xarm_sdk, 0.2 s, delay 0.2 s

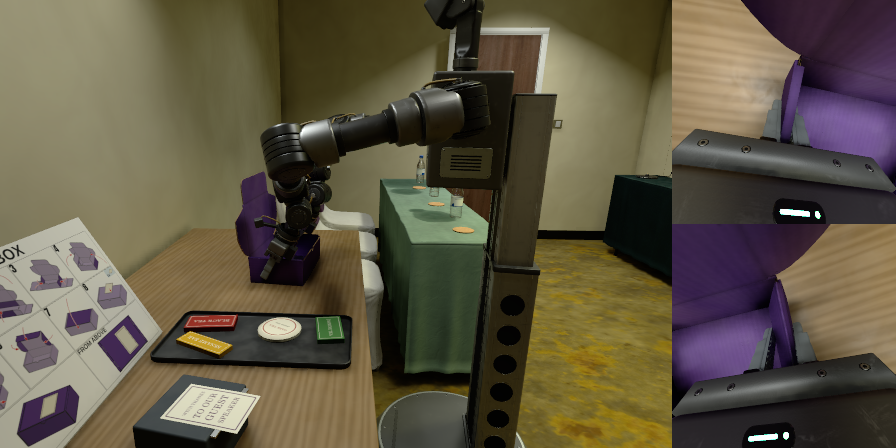R 565 -72 861, 49 1 -87, 3 -100 0, 26. L 562 155 851, 47 2 -88, 4 -100 0, 9. Base. Camera 146 1204 1299, 19 -95 -26, -98 -20 1
right.set_servo_cartesian([565.3, -71.7, 860.6, 180.0, -29.2, 1.6])
right.set_gripper_position(199)
left.set_servo_cartesian([561.8, 155.0, 851.0, -179.8, -28.3, 2.0])
left.set_gripper_position(71)
base.move(0.0, 0.0, 0.0)

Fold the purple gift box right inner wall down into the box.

right.set_servo_cartesian([569.5, -81.0, 857.3, 179.7, -29.1, 1.7])
right.set_gripper_position(77)
left.set_servo_cartesian([563.1, 153.8, 843.9, -179.9, -29.0, 1.5])
left.set_gripper_position(41)
base.move(0.0, 0.0, 0.1)
